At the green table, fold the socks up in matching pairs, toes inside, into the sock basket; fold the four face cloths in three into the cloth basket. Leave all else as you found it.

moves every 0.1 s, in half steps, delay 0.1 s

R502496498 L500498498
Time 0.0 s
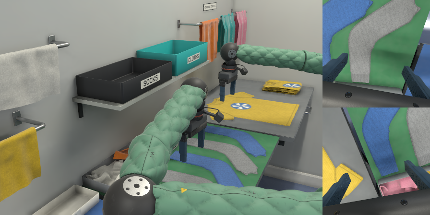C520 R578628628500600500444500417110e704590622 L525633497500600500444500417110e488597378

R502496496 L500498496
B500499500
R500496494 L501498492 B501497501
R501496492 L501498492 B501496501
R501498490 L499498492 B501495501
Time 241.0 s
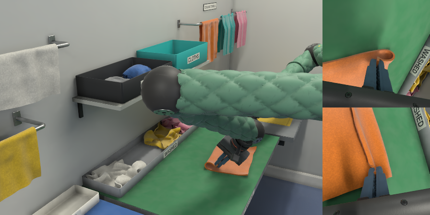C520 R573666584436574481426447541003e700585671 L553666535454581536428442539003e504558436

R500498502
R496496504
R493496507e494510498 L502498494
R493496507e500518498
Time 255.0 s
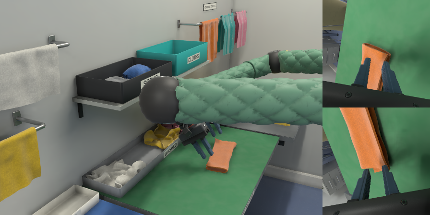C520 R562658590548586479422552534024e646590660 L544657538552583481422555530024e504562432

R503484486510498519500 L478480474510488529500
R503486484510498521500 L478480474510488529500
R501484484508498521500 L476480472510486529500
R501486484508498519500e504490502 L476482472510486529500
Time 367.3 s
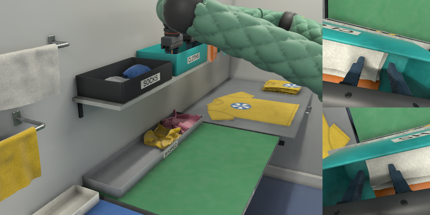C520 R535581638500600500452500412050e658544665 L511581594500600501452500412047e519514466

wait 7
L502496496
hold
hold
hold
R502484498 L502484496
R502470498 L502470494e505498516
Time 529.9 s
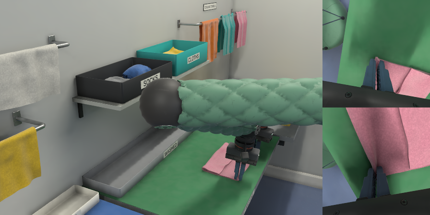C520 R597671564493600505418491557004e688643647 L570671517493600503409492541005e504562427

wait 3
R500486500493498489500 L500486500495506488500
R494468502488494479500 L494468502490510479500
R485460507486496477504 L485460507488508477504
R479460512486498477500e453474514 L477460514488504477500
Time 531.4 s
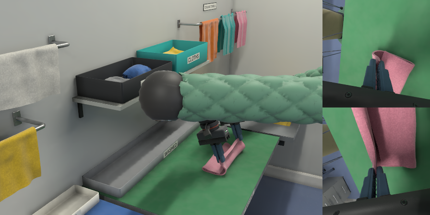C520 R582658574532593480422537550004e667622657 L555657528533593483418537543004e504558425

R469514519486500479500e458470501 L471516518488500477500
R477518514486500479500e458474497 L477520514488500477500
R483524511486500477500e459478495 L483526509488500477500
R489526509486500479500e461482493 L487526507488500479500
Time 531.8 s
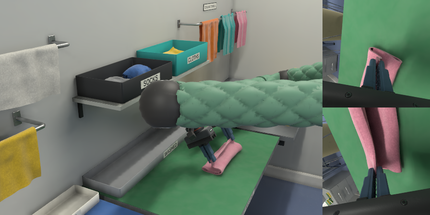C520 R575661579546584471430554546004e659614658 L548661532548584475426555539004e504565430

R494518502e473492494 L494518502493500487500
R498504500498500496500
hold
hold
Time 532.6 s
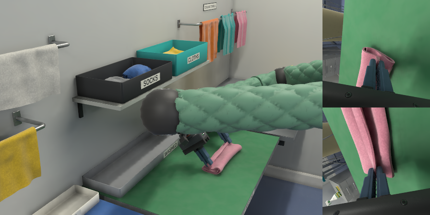C520 R574665580554577466435564542004e656611658 L546665533557577471432564536004e504570434

L502498498
hold
hold
hold
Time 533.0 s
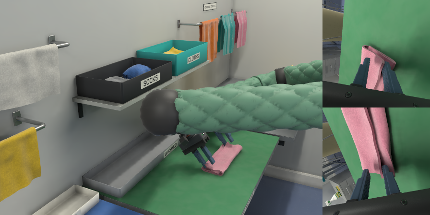C520 R574665580554577466435564542026e656611658 L546665533557577470432564536026e504570434

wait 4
R490488505e480482500 L488488505
R479478512e468458503 L477478510
R471470516e462446503 L471472514
R475474514e464452501 L475476512
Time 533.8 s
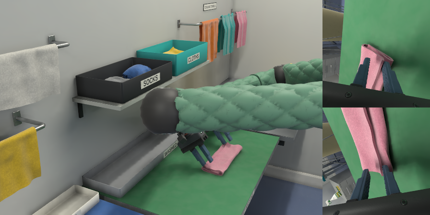C520 R571663581554577466435564542026e653607658 L543663534557577470432564536026e504569435

R485482509e474472498 L485484507
hold
hold
hold
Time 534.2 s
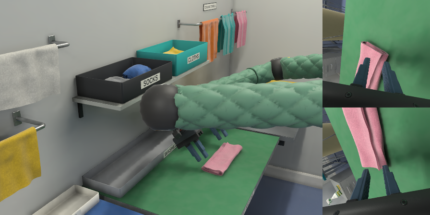C520 R568660584554577466435564542026e650599659 L540660537557577470432564536026e504568436

hold
R502492498503490508522 L502492498503490508522
R502486496505478516500 L504486498503480516500
R503482494506472520500 L504482498504476520500e498476480
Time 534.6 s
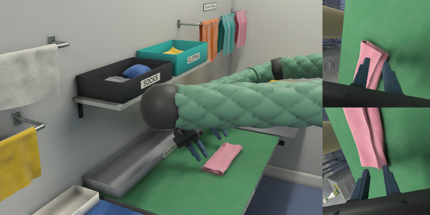C520 R568659584553579469431561539026e650599659 L540659537555579474428561533026e504567435

R503482494506472520500 L504482498504476520500e501472482
R504484498506474520500 L504482498506476520500
R502486498506474520500e490490499 L504486498506476520500
R500478498506474520500 L502480500506476520500
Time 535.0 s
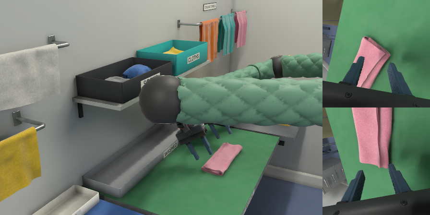C520 R569656583545587482417549526048e650597660 L541656536547587485415549521048e504561429

R502484494505474518500 L504484498504476520500
R503486494507474517500 L504486498504476520500
R502482496506474520500 L502482500503476518500
R502484496506472520500 L504484498503476518500
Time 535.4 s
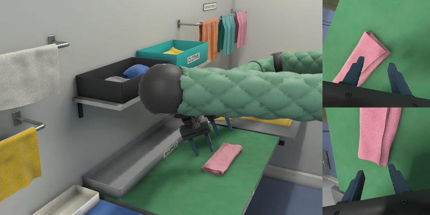C520 R569653583536593494407536511048e650593661 L541653537535593495407536507048e504553424

R502486496504472520500 L506484498503474518500
R504490496499472516500 L506492496503474512500
R506496496497472514500 L508498495500472506500e502490500
R507502493495470512500 L510502495500470504500
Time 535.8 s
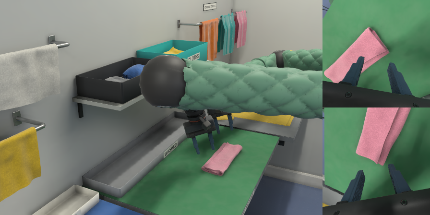C520 R569651582523597501403523492048e652591662 L542651536526597503404526489048e505548421

R509504493493470513500 L510502497500472502500
R509504493493470513500e516500505 L512502495498472502500
R509504493493470513500 L512502495498470502500
R509502493493470511500 L510502495500470502500
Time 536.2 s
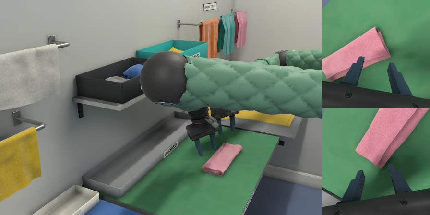C520 R570652581514599501406514470048e656591664 L544652536522597507408523469048e506546420

R509504493493470513500 L510504495500470502500
R507502493493472513500 L510504495498472502500
R509504493493472513500 L510504495498472502500
R509504491493470511500 L511504493500470502500e500500504
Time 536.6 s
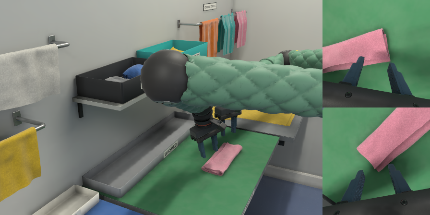C520 R572653580505600498414503449048e662591665 L545653535519598511417522449048e506545419

R509504491493470511500 L511504493500470502500e500498506
R509502491493470513500 L510502495500472502500e498500504
R509502491491470513500 L509502493498472500500e498504504
R509502493493470513500 L509504493498470502500e498504506
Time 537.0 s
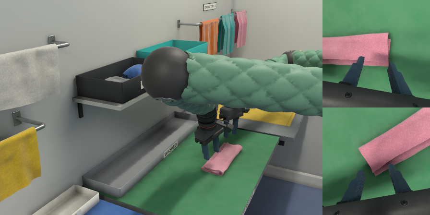C520 R574655578498600493427493432048e667592666 L547655534515598514429521432048e506543419

R509504493493470513500 L510504495500470502500e498504504
R509504491493470513500 L510502495500470502500e498504506
R509502491493472511500 L509502493500474502500e498504506
R507500493495482506500 L506502496500482502500
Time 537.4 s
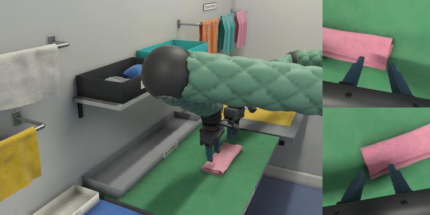C520 R576656577491599486445484418048e674592668 L549656533511598516445520419048e506543419

hold
hold
hold
R502518498 L502518494
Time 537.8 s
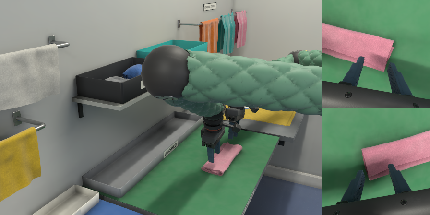C520 R576656577490598484450481416048e676593668 L549656533509598517450519416048e506543419

R502538498 L501536492
R502546498 L499546492
R502540498 L500540494
R502532498 L502534496500500500500e495522512
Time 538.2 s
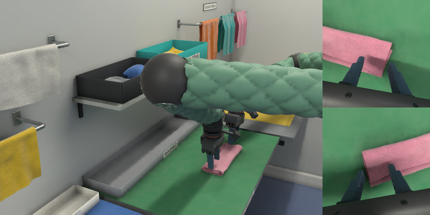C520 R576664577490598484449481416048e676596667 L549664532509598517450519416048e505547420

R502524498 L502524496
R502520498e492504499 L502520498
R502516498e492504499 L502518496
R500508498
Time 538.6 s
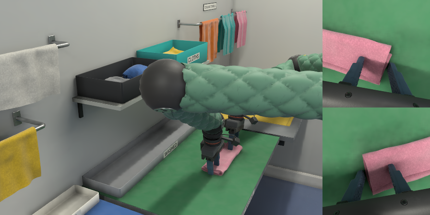C520 R577670577490598484450481416048e676598667 L549669532509598517450519416048e505551421

L500504498
hold
hold
R500506498500500502495 L500504498500500500495
hold
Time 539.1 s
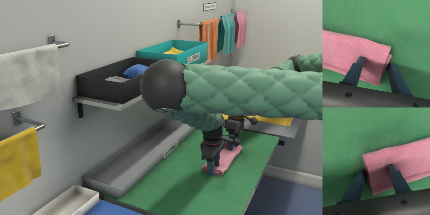C520 R577670577490598484449482416048e676598667 L549670532509598517450519416048e505551422

R500504498500500500495
R500504496500500500495 L500504498502500500495
hold
R500502498498500502495 L500502496500500500495
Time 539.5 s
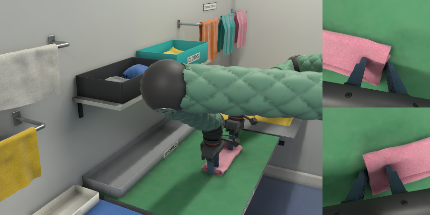C520 R576670577491598485449482416038e676598667 L549670532509598516450519416039e505551422

hold
R502502500500500500495 L500502498500500500495
hold
R502502500502500500495 L500502496500500500495
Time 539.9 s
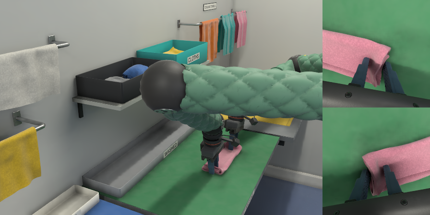C520 R576670577490598484450481416030e676598667 L549670532509598517449519416030e505551422

hold
R502504502502500498495 L500502494498500500495
hold
R504504502502500498495 L500504494498500502495
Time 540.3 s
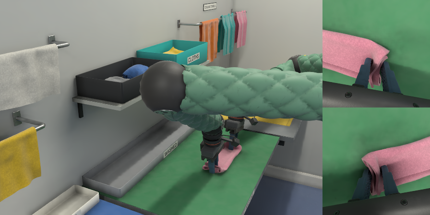C520 R576670576489598483450480416022e676599667 L549670532510598517449520416022e505552421

hold
R504504504504500500495 L500504494498498500495
hold
R504504506504500498495 L500504494498500502495
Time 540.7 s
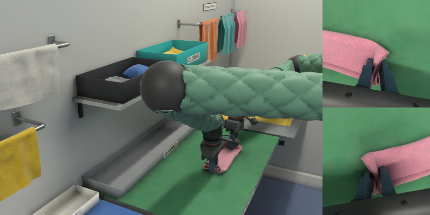C520 R576670576489598483450480416016e676599667 L549670532510598518450520416016e505552421

hold
R504504506504500498495
hold
L500504494498500500495
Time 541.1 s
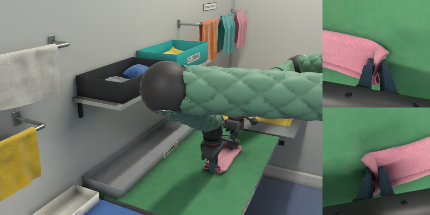C520 R576670576489598483450480416012e676599667 L550670532510598518449520416014e505552421

hold
R504506506504502498496
hold
R506504505504500498505 L498506494496500502496
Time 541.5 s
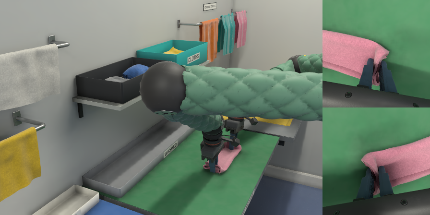C520 R576670576489598483450480416011e676599667 L550670532510598518449521416013e505552421

hold
hold
R504492506504500496504 L500492494498498500504
R502478504 L500478496
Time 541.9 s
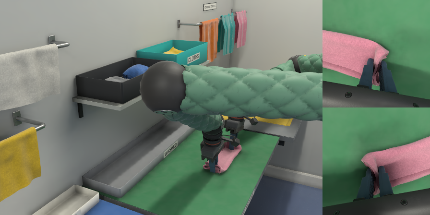C520 R576670576489598483450479416011e676599667 L550670532510598518449520416013e505552421

R502468502504500498504 L500468496498500502504e502478504
R502464502 L500464496
R502458504502500500504 L500458500
R503452508 L500452504
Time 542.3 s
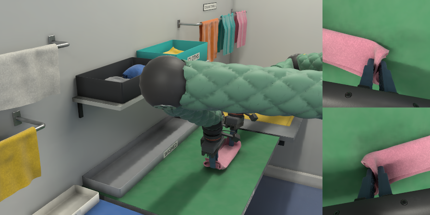C520 R576664576490598484450481416009e676596667 L550664533510598518449520416012e505548421

R502436520504500500500 L501436516496498502500
R503420534 L502422528496498504500e506452530
R504410544506500500500 L503410540e509444537
R504404548 L504404544498498504500
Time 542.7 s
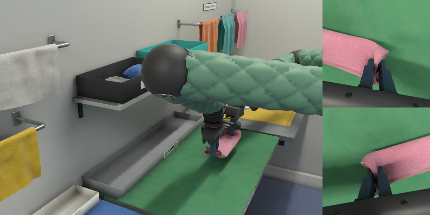C520 R576652580489598485450482415008e678591669 L550652537508598517450519415012e506540423

R504400550506498500500e519446510 L504400546497498506500
R504402550506498500500 L504402544
R502402548506498500500 L504402544498500504500e513452535
R502402550506500500500 L504402544498498504500e515450537
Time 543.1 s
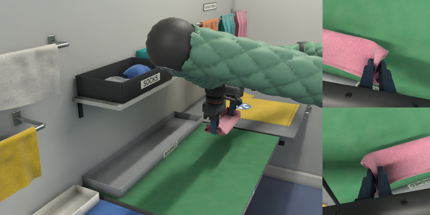C520 R576633590489599488451484414008e683580671 L551633547505599515450516415012e509528429

R502400550506500500500 L504400544498498504500e519446541
R504402548506498500500 L506404544498498504500e517456537
R504400548506498500500 L504402544498498506500e517460539
R504400548506498500500 L504400544497498506500e519458541
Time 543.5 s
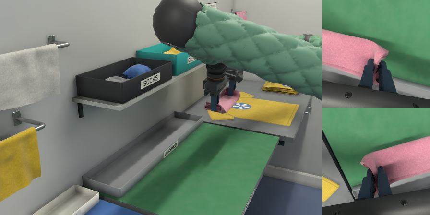C520 R576613600489599491452486413008e688571672 L552613557503599515451514414012e513517435

R500400548506500500500 L501398542e521456540
R498402544506500500500 L499402540498500504500e521460536
R489400537506500500500 L489402533498500504500e520464528
R480400530508500499500 L480402526497498506500
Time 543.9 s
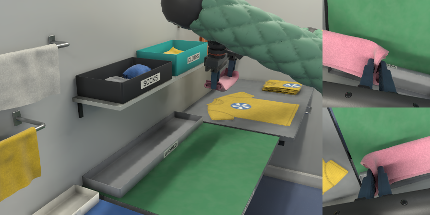C520 R576594610489599494452489413008e690563672 L552594567499599513451511413012e518507442

R474400524508500499500 L472400520
R472400522508500499500 L470400521496500504500e518470521
R472402520506500500500 L469400519496500504500
R472402520506500500500 L471400518497500506500
